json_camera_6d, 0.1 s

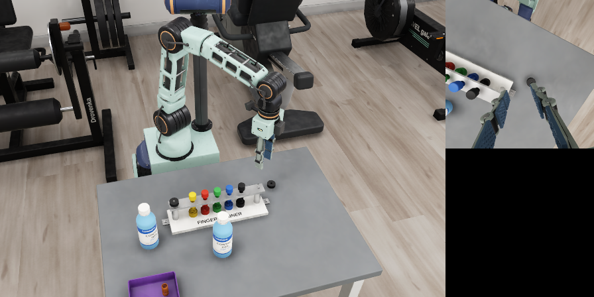R 135 31 1444, -2 75 67, 56 -55 63, 45. Base. Camera 2034, 1 -74 -67
{"arm": {"position": [0.135, 0.031, 1.444], "rotation": [-0.830, -0.381, 0.407, 0.557, -0.547, 0.625], "gripper": 0.045}, "base": [0.000, 0.000, 0.000]}

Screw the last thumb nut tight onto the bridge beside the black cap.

{"arm": {"position": [0.160, 0.056, 1.481], "rotation": [-0.988, -0.114, 0.104, 0.154, -0.661, 0.734], "gripper": 0.045}, "base": [0.000, 0.000, 0.000]}
